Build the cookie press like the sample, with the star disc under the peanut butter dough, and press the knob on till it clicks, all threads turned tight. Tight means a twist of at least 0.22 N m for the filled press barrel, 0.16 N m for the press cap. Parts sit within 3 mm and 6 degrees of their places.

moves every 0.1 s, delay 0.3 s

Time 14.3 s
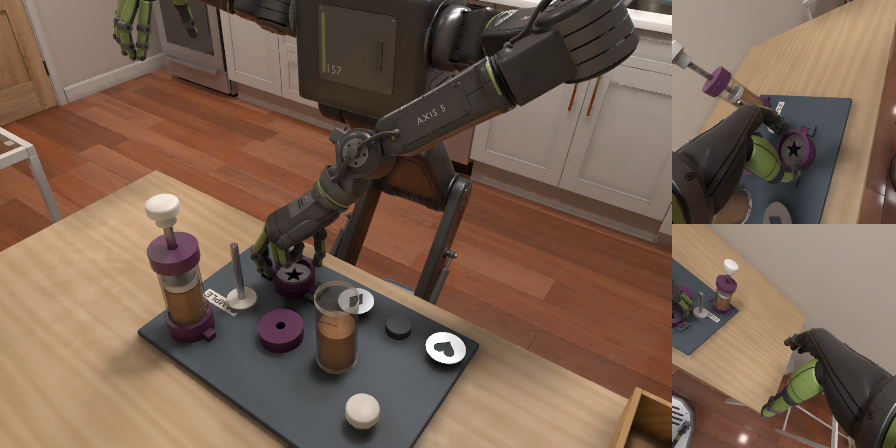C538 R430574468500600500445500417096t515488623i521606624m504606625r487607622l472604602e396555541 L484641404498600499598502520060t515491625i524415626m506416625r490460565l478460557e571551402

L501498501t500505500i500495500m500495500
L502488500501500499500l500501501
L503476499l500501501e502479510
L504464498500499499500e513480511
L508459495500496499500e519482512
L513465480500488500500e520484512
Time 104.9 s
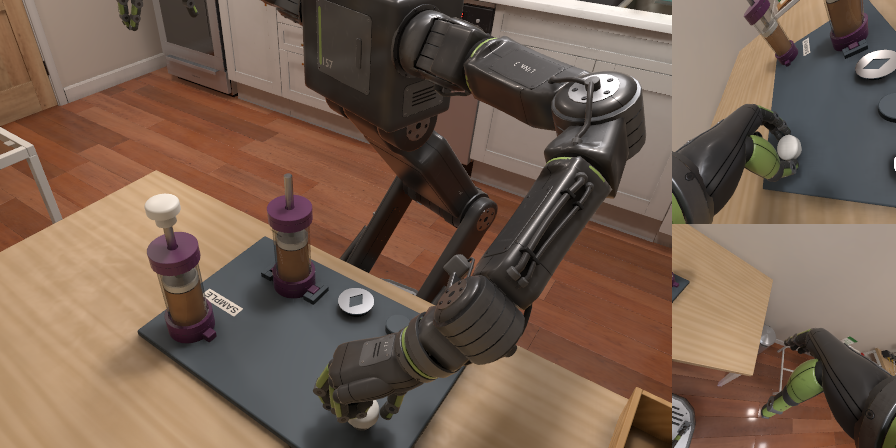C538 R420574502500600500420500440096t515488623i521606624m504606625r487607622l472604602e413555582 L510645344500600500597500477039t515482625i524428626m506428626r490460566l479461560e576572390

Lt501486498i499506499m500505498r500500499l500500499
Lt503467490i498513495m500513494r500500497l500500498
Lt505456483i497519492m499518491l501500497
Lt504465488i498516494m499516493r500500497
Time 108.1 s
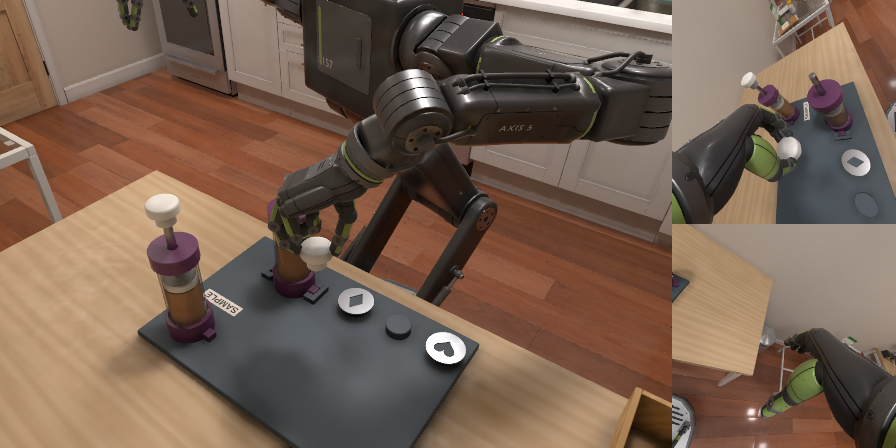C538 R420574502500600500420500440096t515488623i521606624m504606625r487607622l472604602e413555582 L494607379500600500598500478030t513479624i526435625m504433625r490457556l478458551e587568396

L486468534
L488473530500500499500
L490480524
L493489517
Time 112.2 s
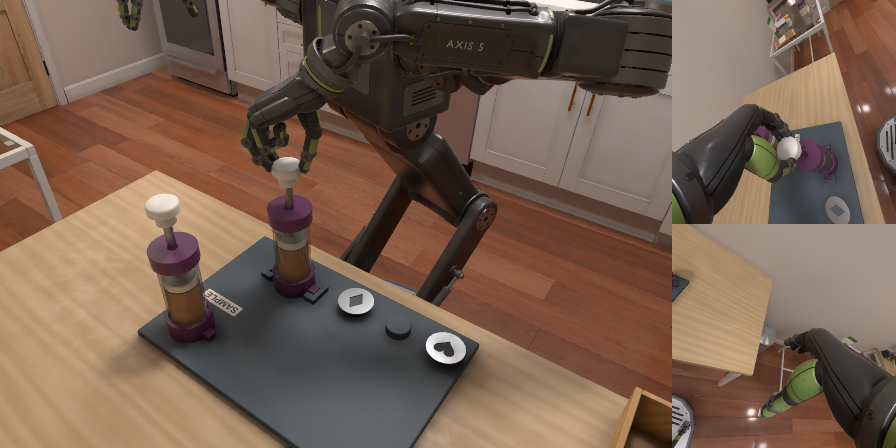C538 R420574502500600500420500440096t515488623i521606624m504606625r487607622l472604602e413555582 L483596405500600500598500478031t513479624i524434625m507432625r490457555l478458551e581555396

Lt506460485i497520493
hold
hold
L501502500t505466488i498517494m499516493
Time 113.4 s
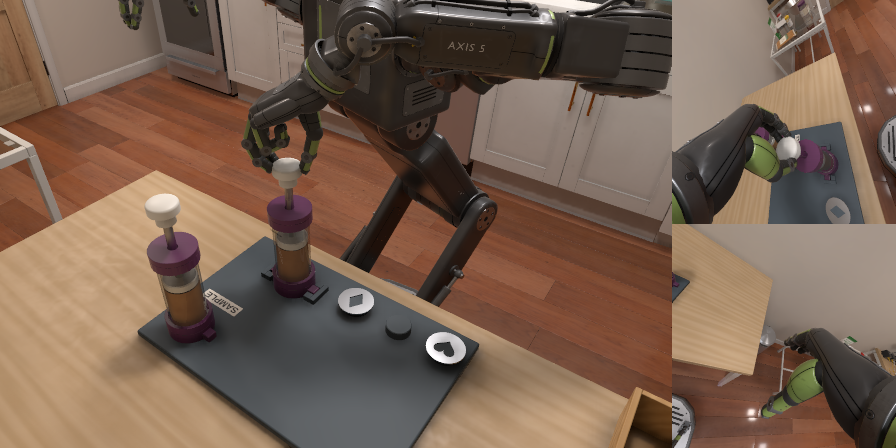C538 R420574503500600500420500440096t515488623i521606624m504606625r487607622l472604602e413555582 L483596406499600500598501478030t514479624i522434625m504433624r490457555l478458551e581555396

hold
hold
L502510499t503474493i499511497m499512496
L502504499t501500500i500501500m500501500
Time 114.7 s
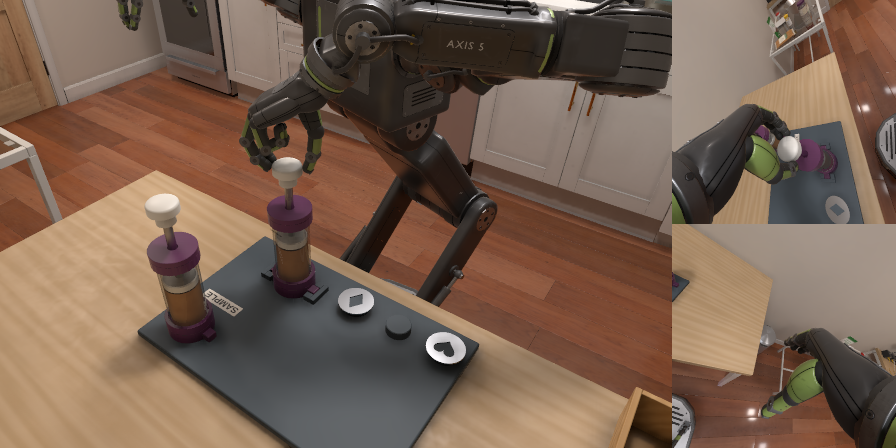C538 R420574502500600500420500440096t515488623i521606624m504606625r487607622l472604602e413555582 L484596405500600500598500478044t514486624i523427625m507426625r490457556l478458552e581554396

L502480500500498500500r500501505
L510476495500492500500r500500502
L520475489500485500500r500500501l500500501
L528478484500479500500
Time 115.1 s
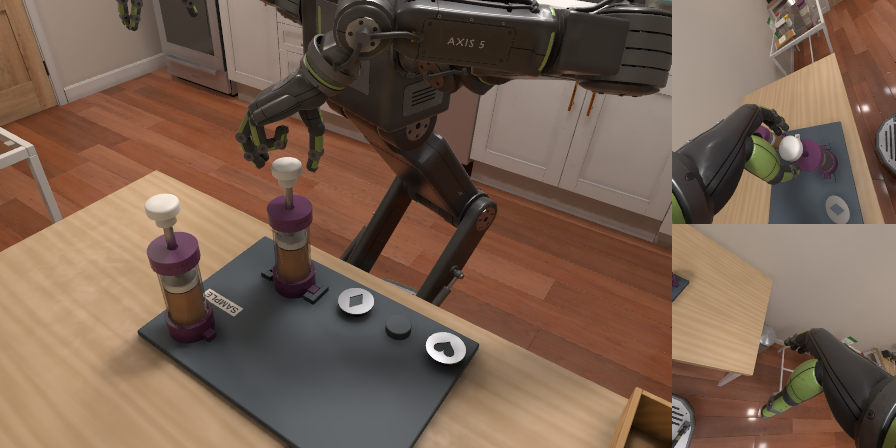C538 R420574502500600500420500440096t515488623i521606624m504606625r487607622l472604602e413555582 L484594405500600500598500478060t514491625i524416626m507416626r490459563l479460558e581554396

L533483480500475500500
L535485479500474500500
L535486479500474500500
L532487481500475500500
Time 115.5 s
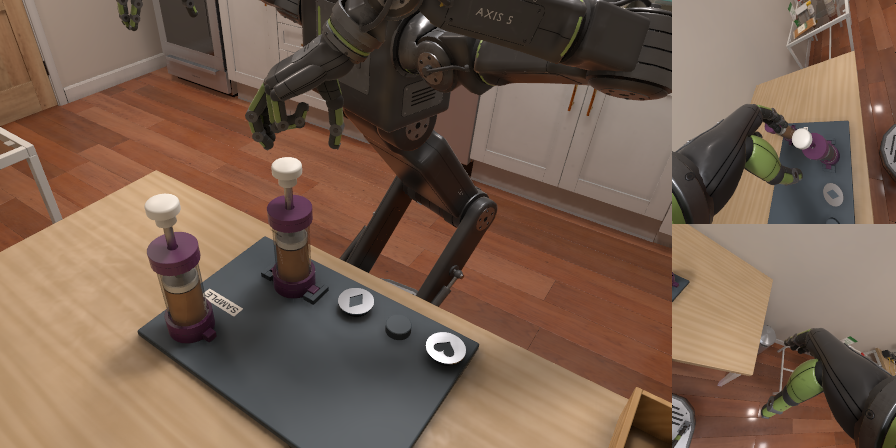C538 R420574502500600500420500440096t515488623i521606624m504606625r487607622l472604602e413555582 L491584400500600500600500499070t515496625i524411626m507411626r490460566l479461560e587557399

L528488483500477499500
L521490488500483499500
L513493492500489499500
L507496496
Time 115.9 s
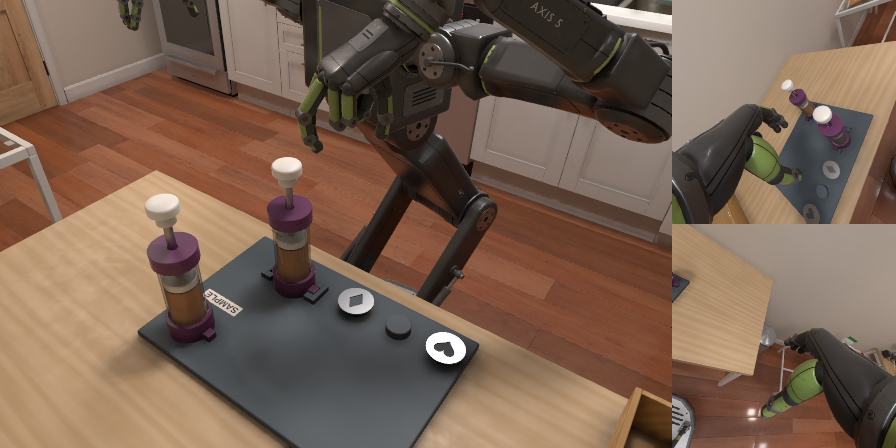C538 R420574502500600500420500440096t515488623i521606624m504606625r487607622l472604602e413555582 L506578391498600501593501537070t515496625i524411626m507411626r490460566l479461560e593570399

hold
L500500501499500500500
hold
hold
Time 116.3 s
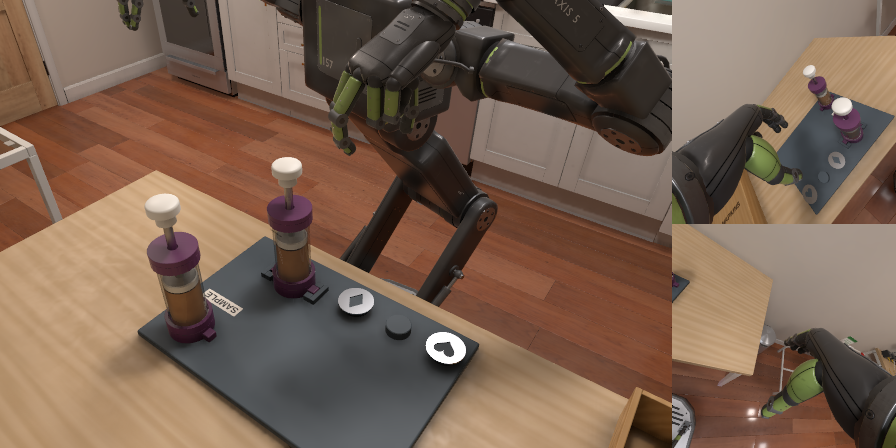C538 R420574502500600500420500440096t515488623i521606624m504606625r487607622l472604602e413555582 L513575387499600501584500554070t515496625i524411626m507411626r490460566l479461560e593573399

hold
hold
hold
hold
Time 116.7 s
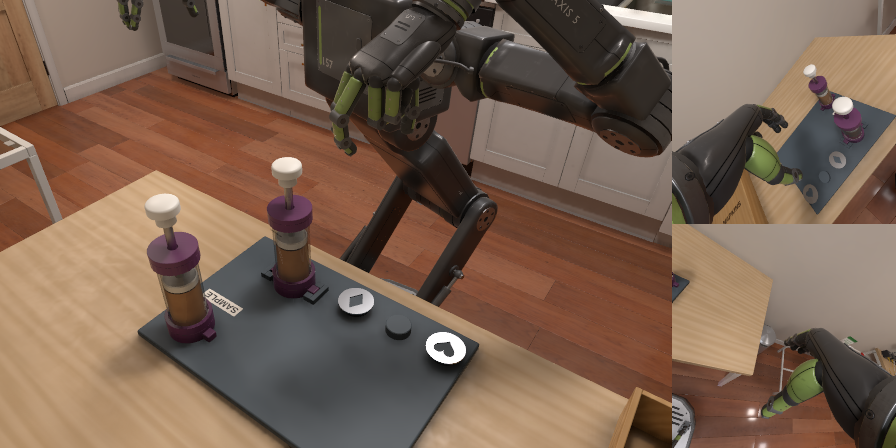C538 R420574502500600500420500440096t515488623i521606624m504606625r487607622l472604602e413555582 L513575387499600501584501554070t515496625i524411626m507411626r490460566l479461560e593573399

hold
hold
hold
hold
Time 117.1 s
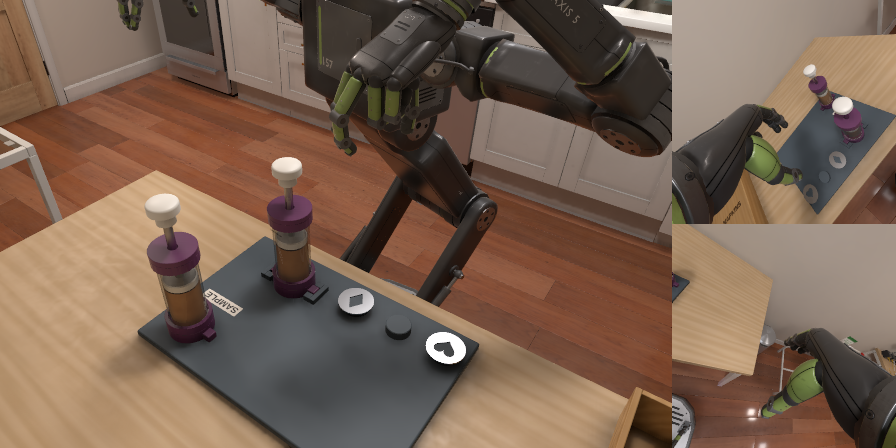C538 R420574502500600500420500440096t515488623i521606624m504606625r487607622l472604602e413555582 L513575387499600501584501554070t515496625i524411626m507411626r490460566l479461560e593573399

hold
hold
hold
hold
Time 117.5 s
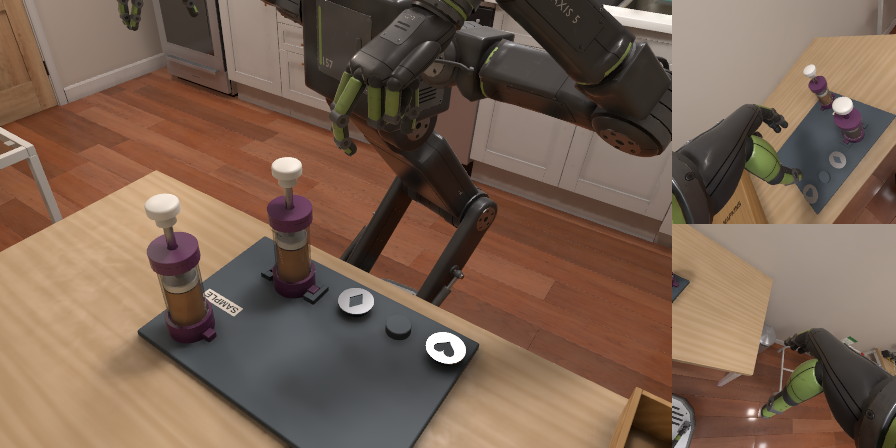C538 R420574502500600500420500440096t515488623i521606624m504606625r487607622l472604602e413555582 L513575387499600501584501554070t515496625i524411626m507411626r490460566l479461560e593573399

done
